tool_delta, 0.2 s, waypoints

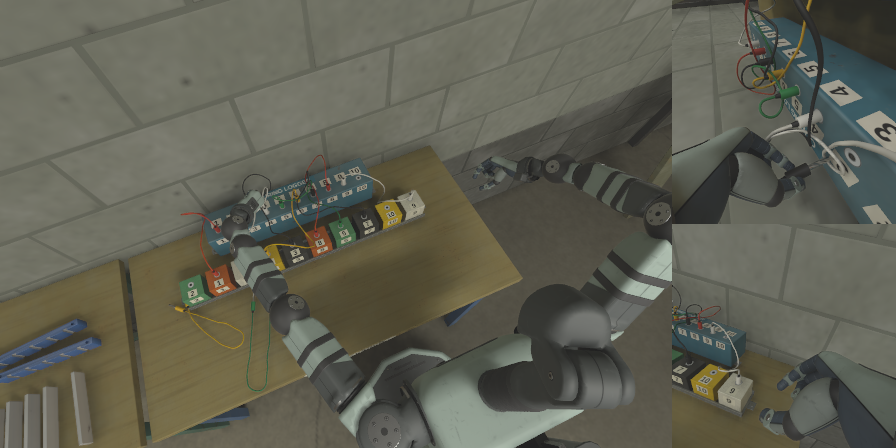R 349 845 561, -55 82 -16, -26 1 97, 16, tips 12 19 104, 13 59 105, 5 36 62, -8 34 56. L -339 945 588, -52 62 59, -74 1 -67, 3, tips 14 -27 105, 13 -49 106, 6 -37 54, -9 -36 48. Base. Camera 1915, -6 89 46, 100 6 0

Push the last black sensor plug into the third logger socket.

R500500500t500500500i500500500m500500499r500500500 L499499500500500500497t500492498i501508497m500500500r500500499
